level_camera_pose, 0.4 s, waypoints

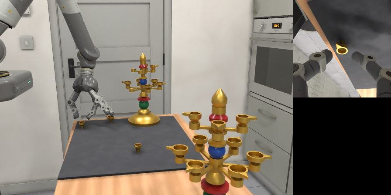R -290 370 1159, -8 92 -38, 98 0 -19, 36, tips 0 -31 176, 30 125 157, 0 29 178, -30 125 157. Base. Camera 438, 0 25 97, 100 2 0
R427592540492592462598500481036t500500500i500500500m500500500r500500500 B500500500

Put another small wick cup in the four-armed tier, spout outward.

R428595539492592462598500481034t500502500m500498500
